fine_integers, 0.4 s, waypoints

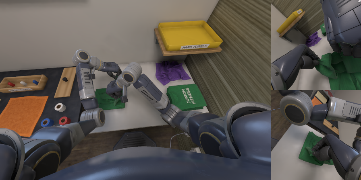R 362 76 974, 1 -8 -100, 18 98 -8, 0, tips 13 40 124, 22 50 126, 2 51 126, -12 47 121, -28 49 109. L 503 70 974, 0 -18 -98, -17 97 -17, 0, tips 14 -42 125, 22 -54 127, 1 -53 126, -13 -47 122, -28 -49 109. Base. Head -6 60. Camera 100 -7 1496, 49 -5 -87, -11 -99 0
36164,7573,97404,2762,31140,-1295,0,1333,3982,12370,2204,4979,12553,202,5098,12614,-1247,4687,12144,-2799,4912,10913,50276,7003,97378,2680,-30999,2732,0,1441,-4187,12499,2205,-5421,12679,82,-5292,12576,-1275,-4724,12179,-2790,-4920,10948,0,0,0,-1060,10477

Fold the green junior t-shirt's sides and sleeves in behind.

36417,507,97404,2743,31187,-1325,0,2133,8184,9810,1803,2372,11146,534,3775,11798,-1244,4670,12135,-2788,4979,10911,49535,42,97378,2694,-31018,2692,0,2147,-8728,9564,1787,-2395,11166,541,-3920,11772,-1270,-4782,12167,-2781,-4917,10949,14,5,0,-1060,10477
